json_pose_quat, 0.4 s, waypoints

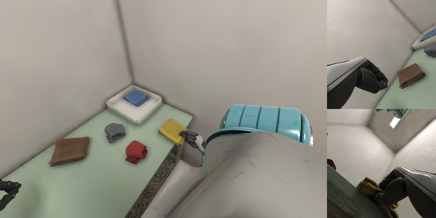R 262 -411 827, 99 8 -12, 12 0 99, 5, tips 16 30 125, 21 50 126, 9 50 126. L 513 139 964, 48 -20 -85, -78 33 -52, 0, tips 14 -41 124, 22 -51 125, 4 -50 125. Base. Head -52 44. Camera 118 -65 1369, 44 -57 -69, -79 -62 0
{"right": {"position": [0.262, -0.411, 0.827], "rotation": [0.448, 0.507, 0.549, 0.491], "gripper": 0.005, "thumb": [0.016, 0.030, 0.125], "index": [0.021, 0.050, 0.126], "middle": [0.009, 0.050, 0.126]}, "left": {"position": [0.513, 0.139, 0.964], "rotation": [0.152, -0.532, 0.802, -0.226], "gripper": 0.000, "thumb": [0.014, -0.041, 0.124], "index": [0.022, -0.051, 0.125], "middle": [0.004, -0.050, 0.125]}, "base": [0.000, 0.000, 0.000], "head": [-0.907, 0.767]}

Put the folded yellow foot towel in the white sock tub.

{"right": {"position": [0.269, -0.412, 0.852], "rotation": [0.399, 0.551, 0.594, 0.430], "gripper": 0.000, "thumb": [0.019, 0.067, 0.109], "index": [0.019, 0.027, 0.114], "middle": [0.005, 0.038, 0.119]}, "left": {"position": [0.514, 0.138, 0.964], "thumb": [0.016, -0.044, 0.123], "index": [0.021, -0.048, 0.125], "middle": [0.004, -0.049, 0.125]}, "base": [0.000, 0.000, -0.001]}
